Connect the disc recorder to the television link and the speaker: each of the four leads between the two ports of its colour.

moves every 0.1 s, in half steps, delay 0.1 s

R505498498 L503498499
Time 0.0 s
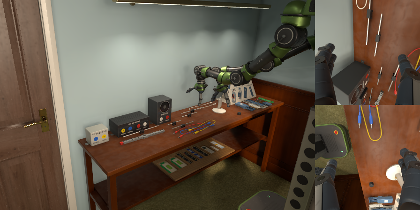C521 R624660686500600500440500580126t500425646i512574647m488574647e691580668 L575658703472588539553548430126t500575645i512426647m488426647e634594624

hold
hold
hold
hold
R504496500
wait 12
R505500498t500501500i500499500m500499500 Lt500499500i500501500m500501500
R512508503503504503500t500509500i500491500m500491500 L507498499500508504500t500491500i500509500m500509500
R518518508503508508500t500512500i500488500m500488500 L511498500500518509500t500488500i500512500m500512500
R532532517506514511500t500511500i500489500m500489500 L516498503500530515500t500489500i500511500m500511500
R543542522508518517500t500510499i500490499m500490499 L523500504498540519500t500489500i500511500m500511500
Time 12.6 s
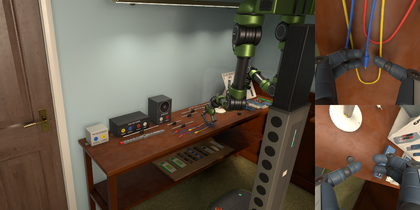C521 R675663733489588547530458586020t500481629i512518631m488518631e705619638 L603701678498600504437496577019t500519630i512482630m488482631e616619580

L494512504
L497514501i500499501
L498514499
L501498498500500500500
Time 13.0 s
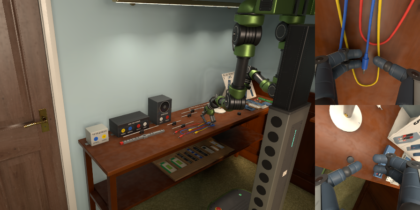C521 R675663733489588547530458586020t500481629i512518631m488518631e705619638 L602703679498600503436496577019t500519629i512482630m488482631e616619582

hold
hold
hold
hold
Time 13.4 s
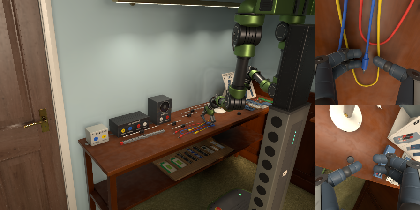C521 R675663733489588547530458586020t500481629i512518631m488518631e705619638 L602702679498600503436496577019t500519629i512481631m488482631e616619582

Lt500501501i500501500
hold
Lt500501501
hold
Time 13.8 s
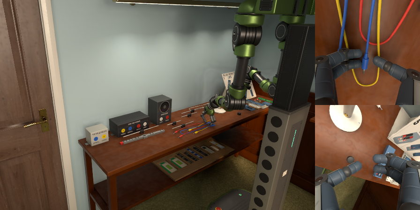C521 R675663733489588547530458585020t500481629i512518631m488518631e705619638 L602702679498600503436496577019t500519629i512482631m488482631e616619581

Lt500495500i500505500m500505500
L500500500
Lt500495500i500505500m500505500
Lt500495500i500505500m500505500
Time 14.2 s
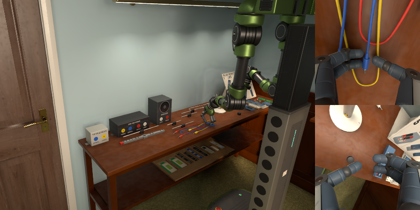C521 R675663733489588547530458586020t500481629i512518631m488518631e705619638 L602702679498600503436496577013t500516630i512485631m488485631e616619582

L501500498t500495500i500505500m500505500
Lt500500499i500505500m500500499
Lt500499499i500501499m500501499
Lt500490493i500508495m500509495
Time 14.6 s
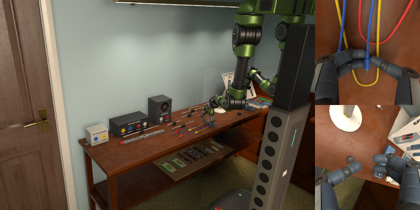C521 R675663733489588547530458585020t500481629i512518631m488518631e705619638 L602702679498600503436496577006t500513630i512490631m488488631e616619582

Lt500480485i500514490m500516491
Lt500474478i500520486m500522486
Lt500477480
Lt500480483
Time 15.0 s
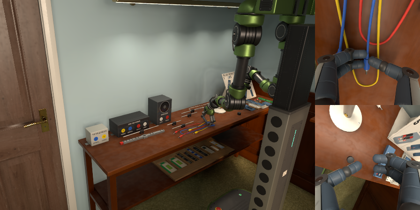C521 R675663733489588547530458586020t500481629i512518631m488518631e705619638 L602703679498600503436496577001t500508626i512491630m488488631e616619582

Lt500480484
hold
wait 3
L501482498
L501462498
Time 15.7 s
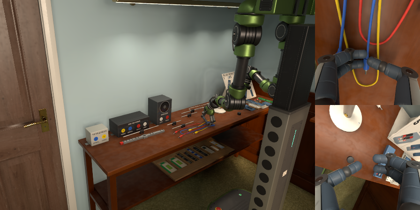C521 R675663733489588547530458586020t500481629i512518631m488518631e705619638 L602702679498600503436496577001t500508625i512491630m488488631e616619582

L494436493
L484418486
L468402474499496502500
L457392465
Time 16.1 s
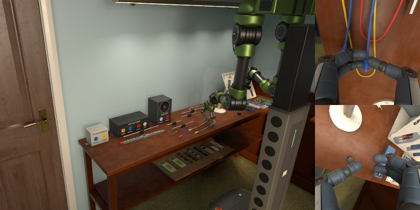C521 R675663733489588547530458586020t500481629i512518631m488518631e705619638 L600692678498600503436496577001t500508625i512491630m488488631e616619578

L444390455497494503500
L436392447497494503500
L428400441497492503500
L423406437497492503500
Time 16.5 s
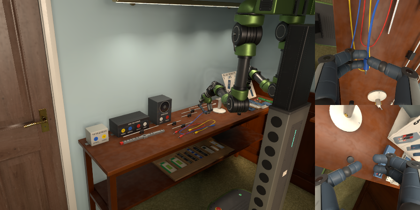C521 R675663733489588547530458586020t500481629i512518631m488518631e705619638 L591675671496600502434496575001t500508625i512491630m488488631e616619571

L418410434498490505500
L416414433498490505500
L414416432499490506500
L414420432499492506500
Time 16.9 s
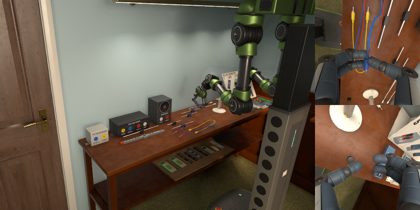C521 R675663733489588547530458586020t500481629i512518631m488518631e705619638 L577660661494600501430495571001t500508626i512491630m488488631e619618566

L422426436499492506500
L432436443499494506500
L446448455499494506500
L460462467499496506500
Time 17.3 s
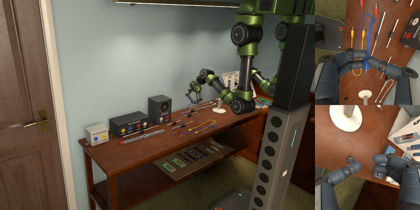C521 R675663733489588547530458586020t500481629i512518631m488518631e705619638 L564648651491600501427493568001t500508626i512491630m488488631e621618565

L477476478
hold
L496494494
hold
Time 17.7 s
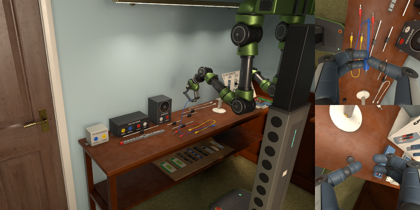C521 R675663733489588547530458586020t500481629i512518631m488518631e705619638 L560645648489599501427491567001t500508626i512491630m488488631e622618566

hold
hold
hold
hold
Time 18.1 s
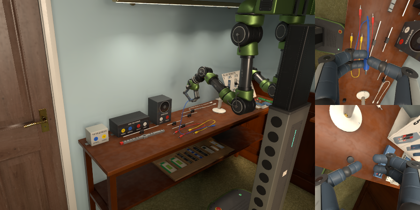C521 R675663733489588547530458585020t500481629i512518631m488518631e705619638 L560644648489599501427491567001t500508626i512491630m488488631e622618566

B500501500
B500506500
B500514500
B500522500
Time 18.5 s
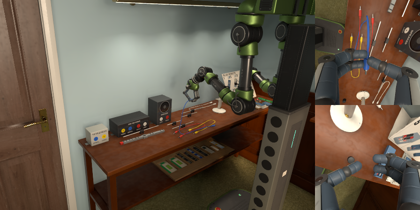C521 R674663732489588547531458586020t500481629i512518631m488518631e704619638 L559644647489599500427491567001t500508626i512491630m488488631e621618565

B500529500
B500537499
B500544499
B500549499
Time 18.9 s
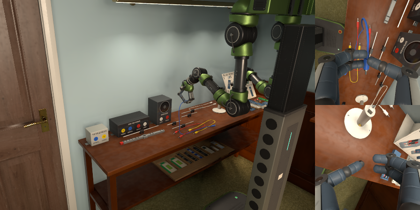C521 R662663723489588547531458585020t500481629i512518631m488518631e694619630 L548644638489599501427491568001t500508626i512491630m488488631e612618558

B500554500
B500558500
B500562499
B500565499
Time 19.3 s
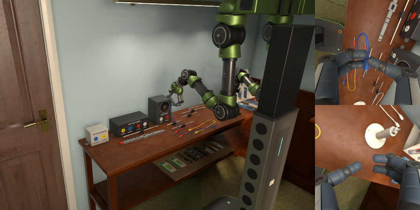C521 R643663709489588547531458585020t500481629i512518631m488518631e675619616 L528644624489599501427491568001t500508626i512491630m488488631e593618544

B500567499
B499567500
B499567499
B500566499
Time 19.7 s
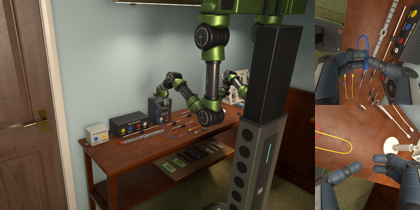C521 R619663691489588547531458585020t500481629i512518631m488518631e652619598 L504644606489599501427491568001t500508626i512491630m488488631e569618526

B501564499
B500561500
B500557500
B500552499
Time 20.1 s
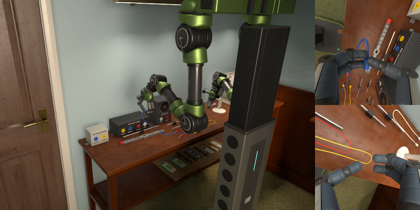C521 R597662674489588547531458585020t500481629i512518631m488518631e630619581 L482645589489599501427491568001t500508626i512491630m488488631e546618509

B500547499
B500541500
B500534500
B500526500
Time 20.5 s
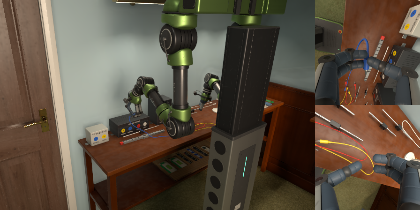C521 R581662662490588547531458585020t500481629i512518631m488518631e613619568 L466644577489599501427491568001t500508626i512491630m488488631e529618496

B500519500
B500511500
hold
hold
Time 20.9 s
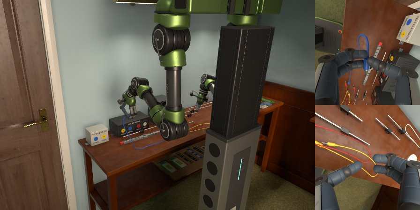C521 R575662658490588547531458585020t500481629i512518631m488518631e605619563 L460645573489599501427491568001t500508626i512491630m488488631e522618491

hold
hold
hold
hold
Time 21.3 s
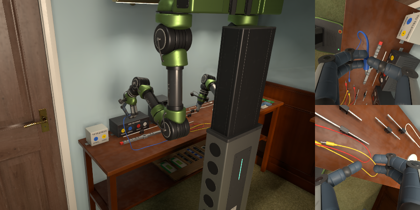C521 R577663658489588547531458585020t500481629i512518631m488518631e606619563 L461644574489599501427491568001t500508626i512491630m488488631e522618491

R481502485498496499500 L493500492500496500500
R463506470496492498500 L486500487500492500500
R437510450494484499500 L476498480501488498500
R416514433492480499500 L465498475503484499500
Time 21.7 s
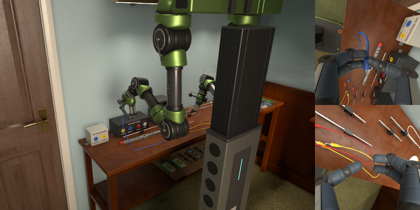C521 R572663655489588546529459587020t500481629i512518631m488518631e606619563 L459645573489599500426491566001t500508626i512491630m488488631e522618491

R396518415487474499500 L455500469503480499500
R379520403486470498500 L449500463503478499500
R370522395486466498500 L446500460501478498500
R367522391486464498500 L444500459501478498500
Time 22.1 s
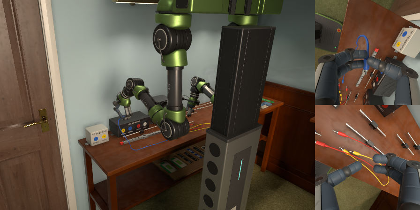C521 R555666642484591538515464592020t500481629i512518631m488518631e607619562 L452644568490599501419491558001t500508626i512491630m488488631e523618493

R369524388484462497500 L446500460501480498500
R370526386484460497500 L449500462503480499500
R371530387483458494500 L454498466503482497500
R372538385484456493500 L459500468504484495500
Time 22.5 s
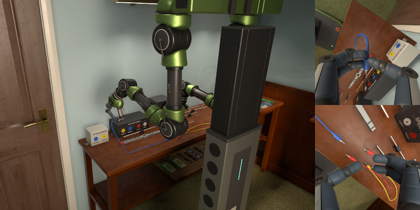C521 R533671624480594526495472596020t500481629i512518631m488518631e606619566 L443645562491600501412492548001t500508626i512491630m488488631e522618496

R381554389484452486500 L466500474504486495500
R391570396483446479500 L472500479505488494500
R416582414482444472500 L479498484505490494500
R441584431484444468500 L486498487505492494500
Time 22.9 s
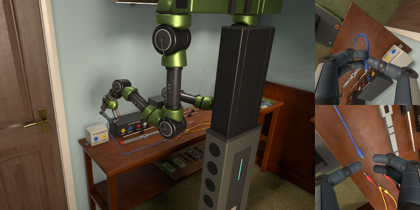C521 R514680606483598513466482592020t500481629i512518631m488518631e595618573 L437645558495600503409494540001t500508626i512491630m488488631e520619498

R468574455483452470500 L491498491502494495500
R485558471484462473500 L493498492502496495500
R495542487487476481500 L494498493502496495500
R500528496489486486500 L496498494
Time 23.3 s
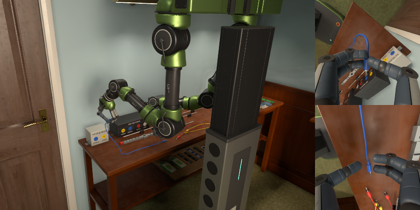C521 R508692599498600501442498581020t500481629i512518631m488518631e577614579 L435645557498600505407497537001t500508626i512491630m488488631e519619500

R503516499 L500498496503498499500
hold
L503498499
hold
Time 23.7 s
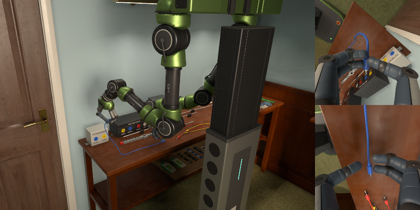C521 R508695598503600497438504579020t500481629i512518631m488518631e571611582 L434645556499600506407497536001t500508626i512491630m488488631e518619500

hold
R523504517503498503500
R539508531505498504500
R539508531505498504500
hold
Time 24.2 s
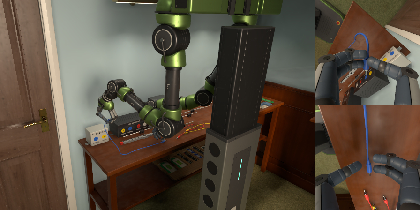C521 R510696601502600498438503578020t500481629i512518631m488518631e573612582 L434645556499600506407497536001t500508626i512491630m488488631e518619500

hold
hold
R503500499
hold
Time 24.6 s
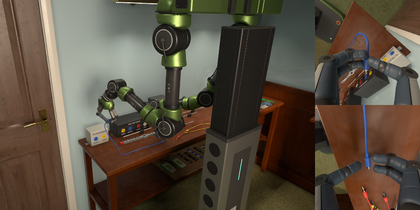C521 R513697603501600499438501578020t500481629i512518631m488518631e575613582 L434645556499600506407497536001t500508626i512491630m488488631e518619500

hold
hold
R503504499498498499500
R503508499497498497500
R502512501495498496500
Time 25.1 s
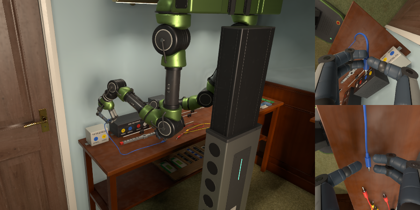C521 R513697603501600499437501578020t500481629i512518631m488518631e575613582 L434645556499600506407497536001t500508626i512491630m488488631e518619500

R502514501
R502514501
R503514499
R503512499
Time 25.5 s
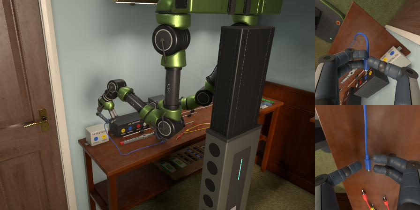C521 R513699603503600497437504577020t500481629i512518631m488518631e573612583 L434645556499600506407497536001t500508626i512491630m488488631e518619500

R503512499
R503514499
R501514498
R501514498
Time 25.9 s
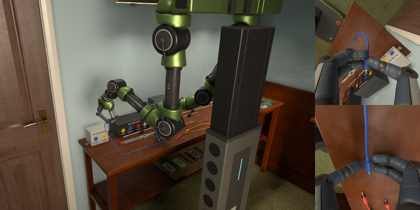C521 R513702603503600497437504577020t500481629i512518631m488518631e572611584 L434645556499600506407497536001t500508626i512491630m488488631e518619500

R503514499
R503498499
Rt500500501
Ri500501501m500501501
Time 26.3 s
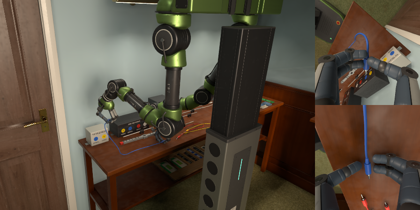C521 R513703603503600497437504577020t500481629i512517630m488517630e571611584 L434645556499600506407497536001t500508626i512491630m488488631e518619500

Rt500500501
hold
Rt500500501
R501500498t500505500i500495500m500495500
hold
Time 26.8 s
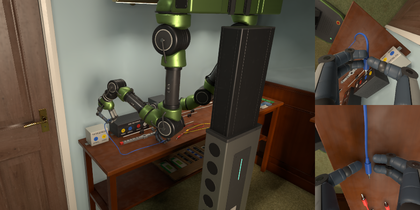C521 R513702603503600497437504577020t500481630i512518631m488518631e571611584 L434645556499600506407497536001t500508626i512491630m488488631e518619500

Rt500505500i500495500m500495500
Rt500505500i500495500m500495500
Rt500505500i500495500m500495500
Rt500500501i500495500m500499500
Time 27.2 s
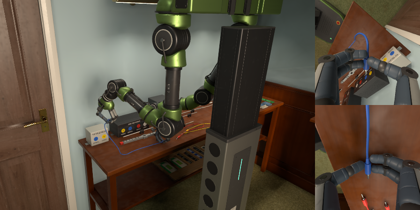C521 R513702603503600497437504577008t500487629i512512631m488513631e571611584 L434645556499600506407497536001t500508626i512491630m488488631e518619500

Rt500500499i500499499m500499499
Rt500512492i500491494m500490494
Rt500521483i500484489m500482489
Rt500525478i500480486m500478486
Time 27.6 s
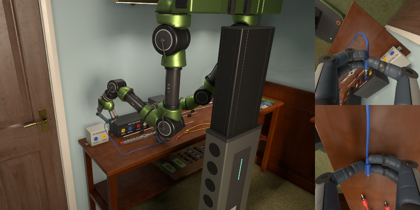C521 R513703603503600497437504577005t500489628i512510630m488511630e571611584 L434645556499600506407497536001t500508626i512491630m488488631e518619500

Rt500523480m500479486
Rt500520484i500481487
hold
hold
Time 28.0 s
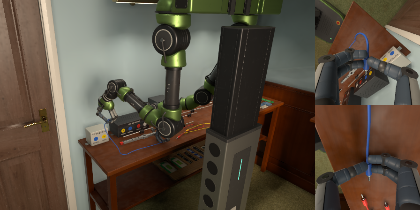C521 R513703603503600497437504577001t500492625i512509630m488512631e571611584 L434645556499600506407497536001t500508626i512491630m488488631e518619500

hold
hold
R504500500
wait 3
R504486500 L503494499500494500500
R504472500501500503500 L503490499503490499500
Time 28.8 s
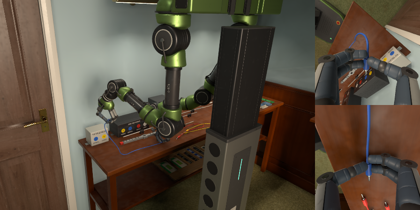C521 R513703603503600497437504577001t500492625i512509630m488512631e571611584 L434645556499600506407497536001t500508626i512491630m488488631e518619500

R502458501505504509500 L503488499503486499500
R499450502510506516500 L503486497503484499500
R500442504516508527500 L504486495503484499500
R501432507521508536500 L503486493503482499500
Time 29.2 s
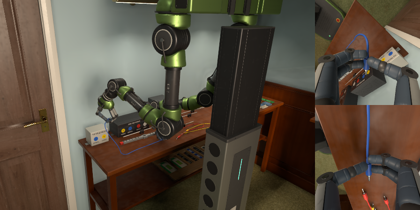C521 R513697603499600500438500578001t500492625i512509630m488512631e576614581 L434644556499600507405497530001t500508626i512491630m488488631e518619500

R505418513525504542500 L500486489503480499500
R511404518527494543500 L499486488503476499500
R524394530531478543500 L497486488503470499500
R535392540537462539500 L495488491503464497500
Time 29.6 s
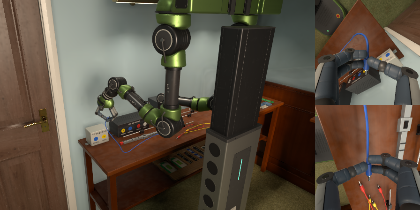C521 R513685605478597512442477578001t500492625i512509630m488512631e592618574 L434641555499600509402498519001t500508626i512491630m488488631e517619501

R546400549539448531500 L503492499506462496500
R554412555539438520500 L514500508509462495500
R559426560540434509500 L527508519510462493500
R564436562538432500500 L538516528511460494500
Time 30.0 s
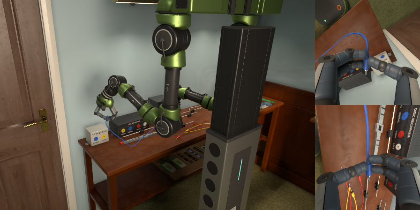C521 R519668613456587522432451554001t500492625i512509630m488512631e606619567 L434640554499599512400500498001t500508626i512491630m488488631e516619501

R568442564535430492500 L549522538512460492500
R570444565533430484500 L555526543515460491500
R570444565531430479500 L558530546515462491500
R571444565529432474500 L560530547518462490500
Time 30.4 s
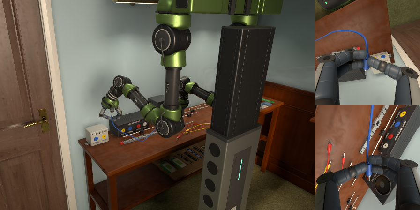C521 R529658624448583520417445514001t500492625i512509630m488512631e610619563 L441644560500598519403505476001t500508626i512491630m488488631e518619500

R572444564527432469500 L562530548518462490500
R570444563526434466500 L562530548517462492500
R564448558524440467500 L559530544515464491500
R556454550520448470500 L552526539514470493500
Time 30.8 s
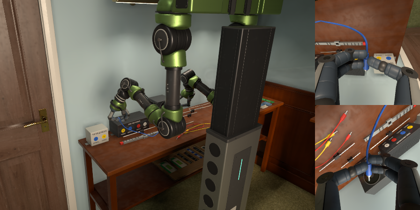C521 R541649634455588515413460472001t500492625i512509630m488512631e609619563 L451649568500596528411513457001t500508626i512491630m488488631e519619497

R544464540515458476500 L541520530511476494500
R533474528511468481500 L530514520509482495500
R521482516508480488500 L518508513
R512490508 L511502505503494499500
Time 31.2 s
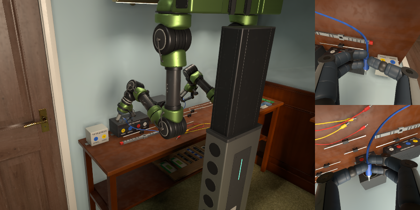C521 R549643642464593512419476447001t500492625i512509630m488512631e607619565 L458653574498594534419519444001t500508626i512491630m488488631e520619496

hold
hold
L501500498
hold
hold
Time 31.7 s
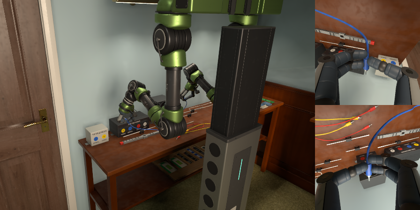C521 R550642643467593513420479443001t500492625i512509630m488512631e607619565 L459653575498594535421520442001t500508626i512491630m488488631e520619495

L501498498
R499500497
hold
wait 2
R501498498 B500501500
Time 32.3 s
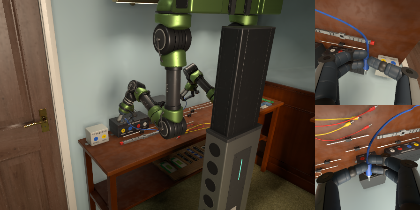C521 R550642643467593513420479443001t500492625i512509630m488512631e607619565 L459653575498594535421520443001t500508626i512491630m488488631e520619495

B500507500
B500518501
B501531501
B501542501
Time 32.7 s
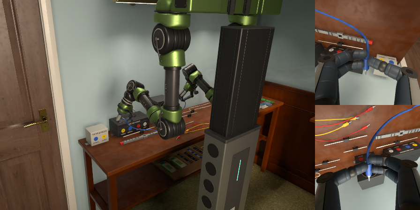C521 R547642640466593512421479443001t500492625i512509630m488512631e604619563 L456653573497594534421519442001t500508626i512491630m488488631e517619493

B501551501
B500556502
B501558502
B501558502
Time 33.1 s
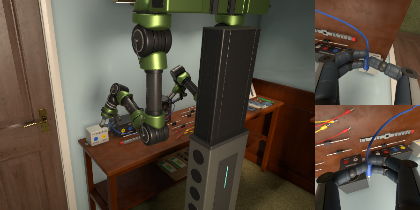C521 R526642626467593512421479443001t500492625i512509630m488512631e586619551 L436653558498594535421520442001t500508626i512491630m488488631e500619481

B501554501
B500547501
B501539501
B501528501
